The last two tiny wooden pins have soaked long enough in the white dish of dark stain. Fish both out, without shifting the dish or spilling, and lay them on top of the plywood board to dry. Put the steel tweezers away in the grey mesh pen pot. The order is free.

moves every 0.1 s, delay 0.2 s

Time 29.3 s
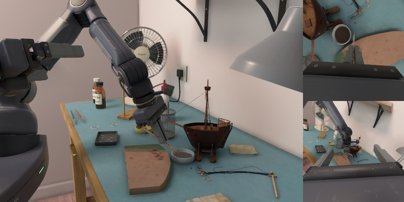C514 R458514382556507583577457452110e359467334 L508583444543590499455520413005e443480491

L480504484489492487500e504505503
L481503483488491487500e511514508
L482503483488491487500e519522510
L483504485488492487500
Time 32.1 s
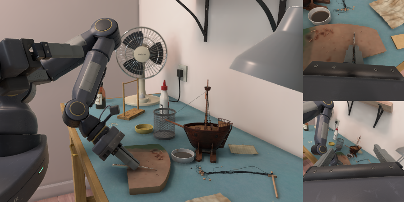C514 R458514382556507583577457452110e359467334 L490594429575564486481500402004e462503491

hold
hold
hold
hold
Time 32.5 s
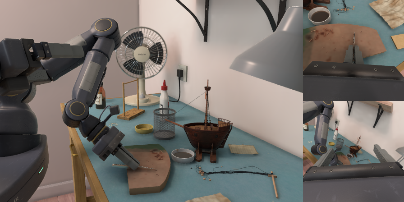C514 R458514382556507583577457452110e359467334 L490594429575564486481500402004e462503491

hold
hold
hold
hold
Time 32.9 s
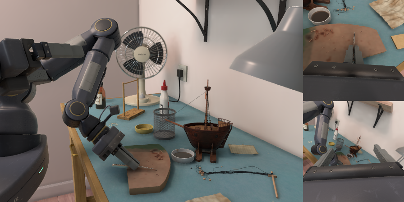C514 R458514382556507583577457452110e359467334 L490594429575564486481500402004e462503491

hold
hold
hold
hold
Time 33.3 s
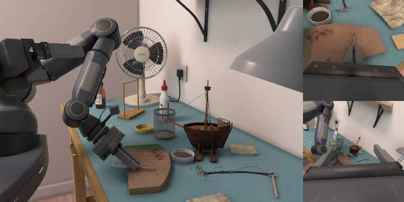C514 R458514382556507583577457452110e359467334 L490594429575564486481500402004e462503491

hold
hold
hold
hold
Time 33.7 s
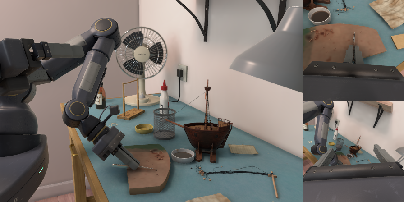C514 R458514382556507583577457452110e359467334 L490594429575564486481500402004e462503491

hold
hold
hold
L500493501
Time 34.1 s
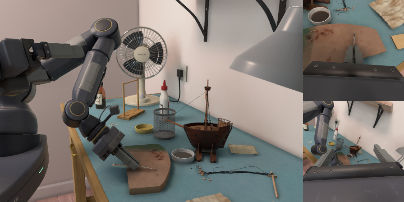C514 R458514382556507583577457452110e359467334 L490594429575564486481500402004e462503491

L500485503500500501500
L500475511500499503500
L500468522500498507500
L501466535501497511500
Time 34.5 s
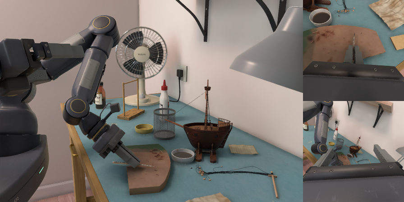C514 R458514382556507583577457452110e359467334 L490591429574565486481500402004e456495493

L500469542501496513500
L500476537501497512500
L500480528500498510500
L501482525500498508500
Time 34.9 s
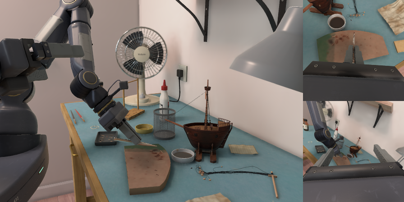C514 R458514382556507583577457452110e359467334 L491577445564576490486499401004e426473496

L501483526500498507500
L501483527500498508500e475494502
L501483527501498509500e480499508
L501483530501498509500e483501509
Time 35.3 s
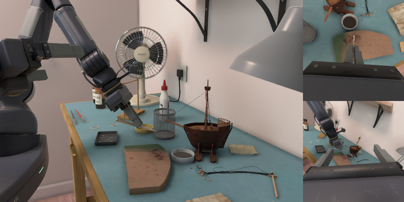C514 R458514382556507583577457452110e359467334 L492571454556583492489498401004e415467493

L503481537501497511500
L506479545500496514500
L509480548500496516500
L512485549500497517500
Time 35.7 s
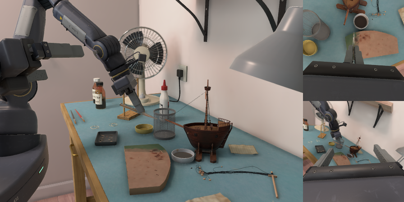C514 R458514382556507583576457452110e359467334 L493563468545589495494498400004e407467496

L514492546501496518500
L515498541502495518500
L516502535502495517500
L515505530501496516500
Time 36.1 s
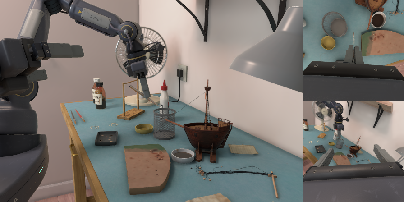C514 R458514382556507583576457452110e359467334 L499557490519598497501497400004e417475505

L512506523501497512500
L508505515501498507500
L503501506501499503500
hold
